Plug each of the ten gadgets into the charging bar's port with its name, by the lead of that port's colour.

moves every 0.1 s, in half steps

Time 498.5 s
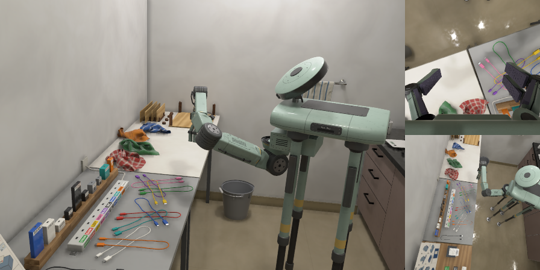C518 R503676751500600500456500410120e514644666

hold
B501502502
B502507508
B504514515
B505522522
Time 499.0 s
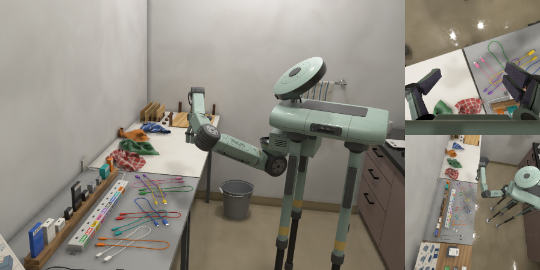C518 R498675744500600500459500409120e512644661

B507529529
B508534534
B509536538
B509539541
B509539541
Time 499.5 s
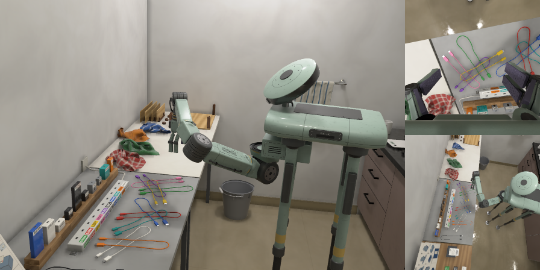C518 R477676707500600500472500404120e503644629

B509540542
B509538539
B508535536
B507531532
B506525526
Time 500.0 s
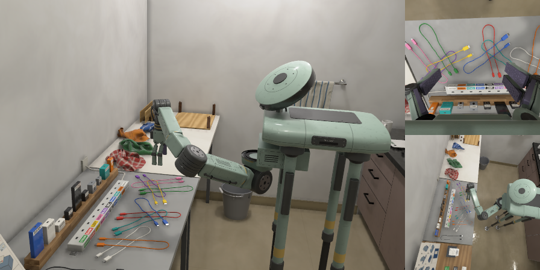C518 R461676668500600500485500401120e497644593

B505519520
B503511512
hold
hold
hold
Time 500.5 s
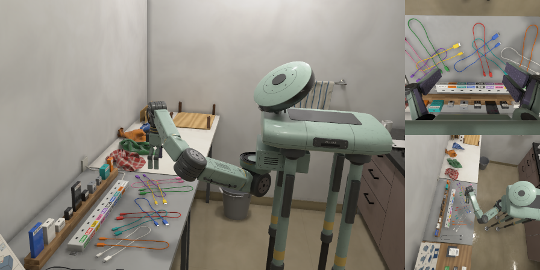C518 R458675660500600500488500401120e497644583

hold
hold
hold
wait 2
R501502502502498499500
R505504505505496495500
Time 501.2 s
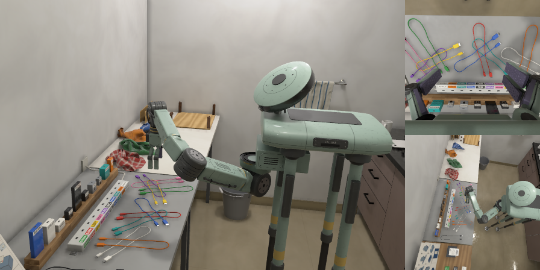C518 R458676660500600500488500401120e496644583

R509506511508492494500e506500493
R513506514513488491500e509496490
R517506519516484488500e510500486
R520508524521480483500e511502484
R521506529524476480500e514504481
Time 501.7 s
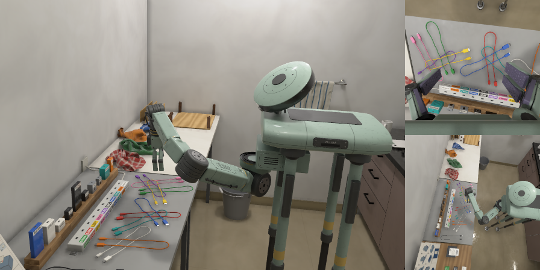C518 R462677664508599512500512401120e498644580

R524500532528472475500e516504480
R525494536531466471500e519504478
R522486539532462467500e519504476
R519476543536456460500e522506473
R513466543538450455500e525508472
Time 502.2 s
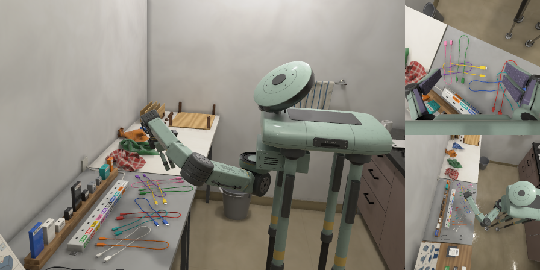C518 R468675675525585547541535415120e504645574

R503456542539444449500e528508468
R492442542541438443500e530508467
R475432537543436435500e532510467
R457422527545432430500e532512469
R439416518546430424500e534514468
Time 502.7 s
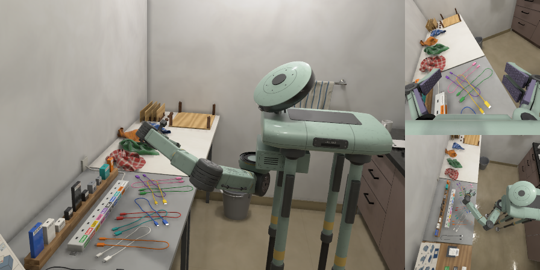C518 R465661684524549584589523461120e512647566

R429416507546434424500e531514471
R422422497546436419500
R419430485546438419500
R419440477548442420500
R424452468549448422500
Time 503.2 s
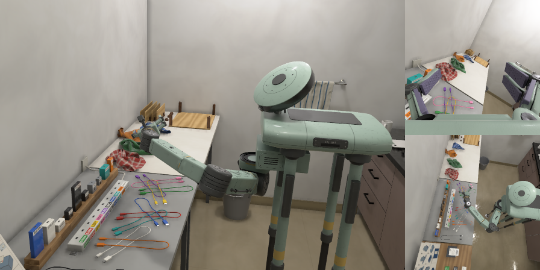C518 R445640684485504599588455515120e519649560

R428466461549450422500
R434480454551450421500
R442496448553454423500
R448512440553454423500e513526485
R453530431553454423500e516518486
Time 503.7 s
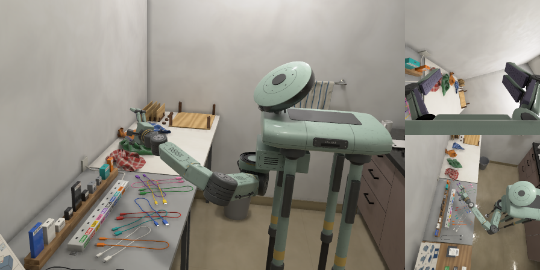C518 R426636670436491576518402503120e524654556

R463542425552454427500e516516488
R468556420551452431500e513514489
R473570411548448433500e510510493
R474582401544444433500e507504496
R473590389537440434500e502496501
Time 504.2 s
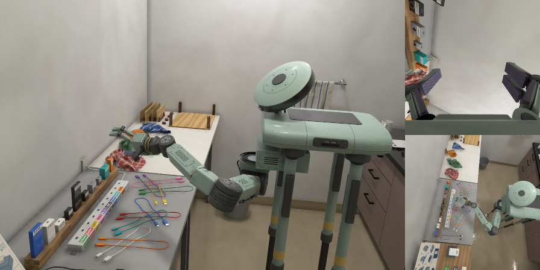C518 R418652647409516539466418453120e528658553

R470600371532434430500e496486505
R470598363526434430500
R477588367519438433500
R489572378514446437500
R501554394512454443500e481464524
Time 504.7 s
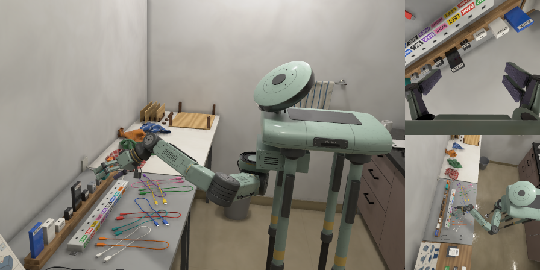C518 R412675616421561501464455418120e525653555

R510536413512460449500e483460524
R517522432513466456500e483464524
R524512444511472460500e484472520
R527506458512476464500e486476519
R526498468513478468500e488476520
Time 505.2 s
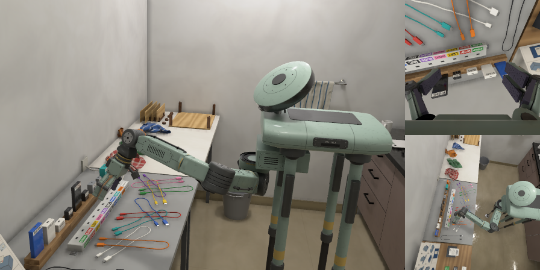C518 R417683595460591491480481404120e521645561

R526494474514482473500e489480518
R524490482513486477500e492484514
R521488485510488480500e492486512
R517488490509490484500e492486512
R514488496508492488500e493490509
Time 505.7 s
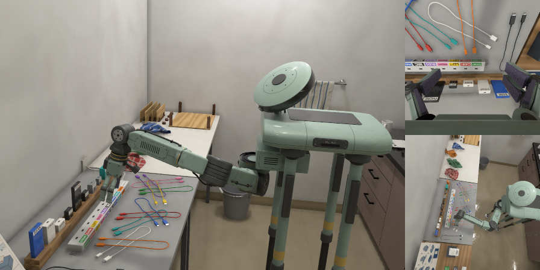C518 R423680590481598498491496400120e519641565

R511490497507494490500e494494507
R507494498504496493500e496494505
R505498497
R502498499501500498500
hold
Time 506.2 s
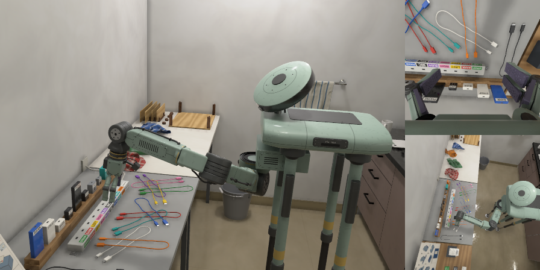C518 R425678589486599501494500400120e518640566

hold
hold
R485522496500498500460e485528496
R470546489499496502460e473548492
R460568487500494500460e472548496
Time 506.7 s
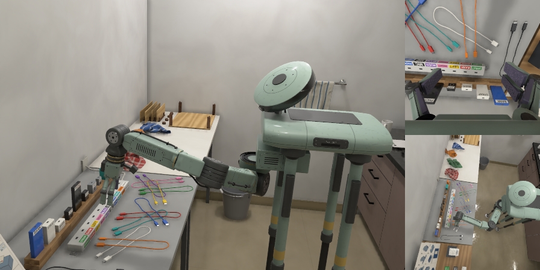C518 R422683588486599501496500400114e515645565

R462574487500494500460e475540499
R471580492499496502460e483540495
R485580494499496502460e495536488
R495568496500498500460e499530489
R498554499500498500460e503524490
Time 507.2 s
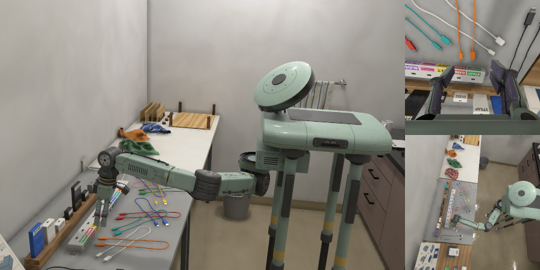C518 R416704586486599500500500400071e511655563

R500530500499500502460
hold
R502498501500500500500
hold
R500500500500500500503
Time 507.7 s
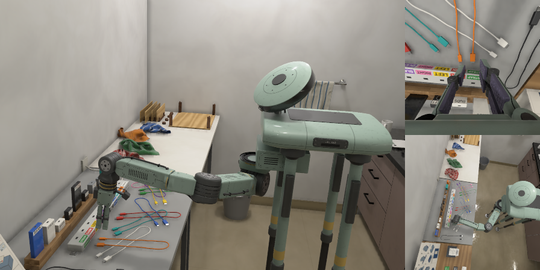C518 R416707586486599500500500400031e511657563

R499508498500506500500
R499520498500518500500
R499532498500528500500
R499540496500534500500
R500552494500534500500e503530490
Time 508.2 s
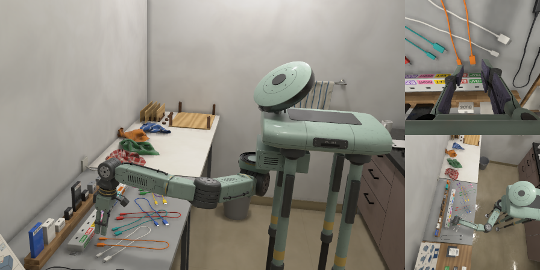C518 R416714585486599502481500402037e511662561

R502566494500526500500e503534490
R501566498500516500500e502534492
R498558499e499528496
R498534501
R499514502
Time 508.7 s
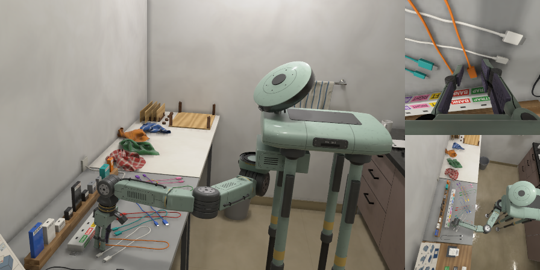C518 R415729585487599504468500405037e511669560

hold
R500500500500500500463
hold
hold
hold
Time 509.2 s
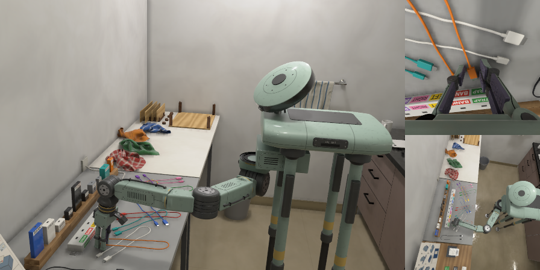C518 R415729585487599504468500405027e511669560

hold
hold
hold
hold
hold
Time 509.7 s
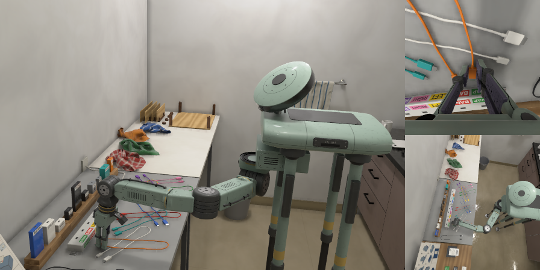C518 R415729585487599504468500405016e511669560

hold
R500466500499506498500
R499430502497514495500
R502412509493524494500e486452521
R504414516490532493500e482448526
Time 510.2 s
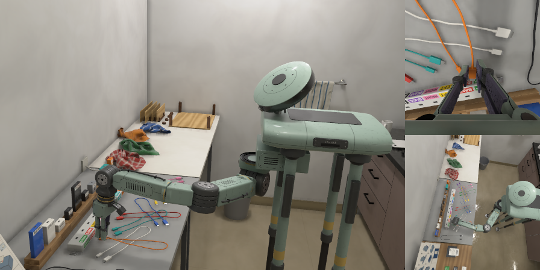C518 R415717585489599503459499409016e509663562

R505424518486534492500e482454528
R505430520485536494500e482456528
R507436521485536494500
R509440521485536496500
R509444521484536498500
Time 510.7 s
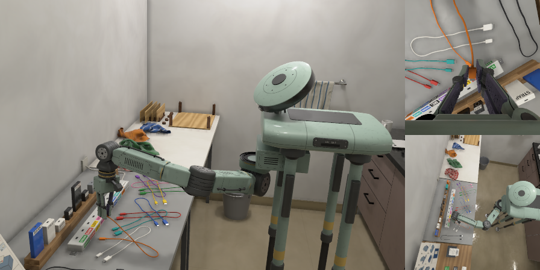C518 R417698591494600492431490428016e506652569

R507444521484536498500
R507442521484536499500e500460521
R509444521484534499500e505460518
R509442521483536501500e508462515
R507448519485532502500e507468512
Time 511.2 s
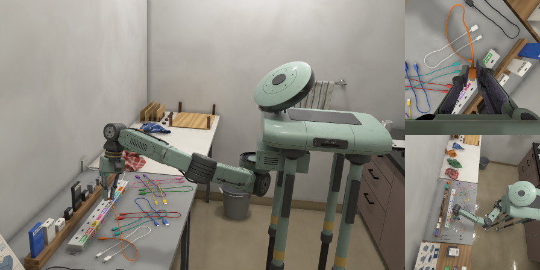C518 R419683596490597479411481458016e506642573

R505468512492520500500
hold
R500500500500500500500
hold
R500498500
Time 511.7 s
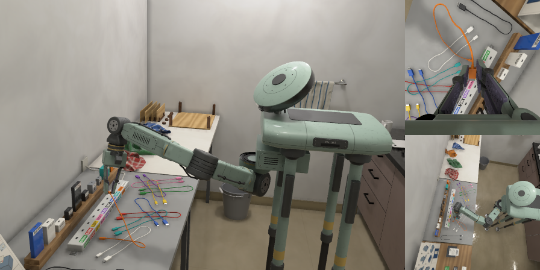C518 R420678598488596476408480466016e507640574

R503480505495512503500
R504456514489528503500
R508442517484534504500e510484503
R510440517484534506500e509490498
R508440515483534508500
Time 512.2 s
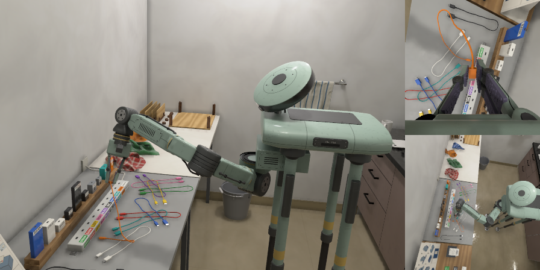C518 R422667601478593471404474490016e509636575

R509438513485536508500
R509436513485536508500e516492494
R507438510487534509500e508502492
R504438507487534509500e515494492
R507434506487534511500e523484492
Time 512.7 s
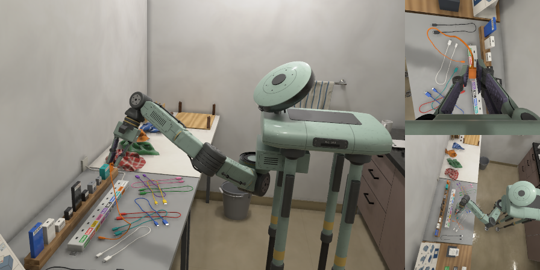C518 R423652604462587469408468522016e514634573

R506430508487534511500e523488492
R506428508488536513500e509506490
R503426503488536513500e508510488
R504426499488534513500
R504422499490534514500
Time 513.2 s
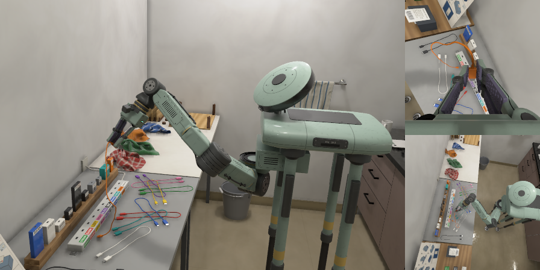C518 R425630606442577476427463557016e517633571

R504420499491536516500
R501424498491534516500e517496492
R502426499492532514500e516492496
R517430515494526513500e512488501
R531432536497522512500e509484507
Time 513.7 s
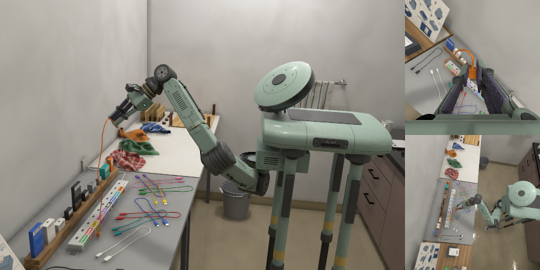C518 R427610607427567491453460579016e521631569

R542438551497520512500e509484507
R548448559497522510500e509488505
R550458560497524510500e508494500
R551466562499526512500e505502495
R554476565499526512500e502508492
